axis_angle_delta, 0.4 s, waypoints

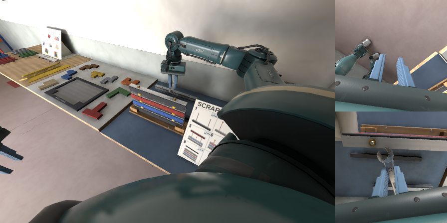R 478 -430 249, 0 1 -100, 81 58 1, 14. L 481 187 259, 0 -2 -100, 76 -66 1, 26. Base. Camera 90 -53 604, 53 -46 -71, -66 -75 0

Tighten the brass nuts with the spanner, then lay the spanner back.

right position: 0.2 1.9 -1.4; rotation: -0.01 0.01 1.00 4.4; gripper: 0.0
left position: 0.0 0.0 0.0
base: 0.0 0.0 0.0
